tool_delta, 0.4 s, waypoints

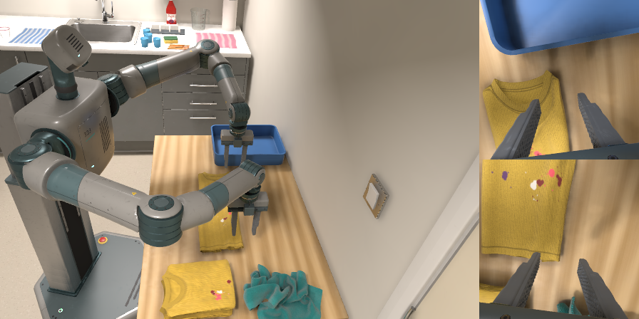R 93 936 820, 1 100 0, 99 -1 11, 58. L 55 936 1190, -1 100 0, 99 1 10, 58. Base. Camera 1798, 5 61 79, 100 -8 0

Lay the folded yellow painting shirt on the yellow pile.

R535423496488507551500 L466499496511494550500
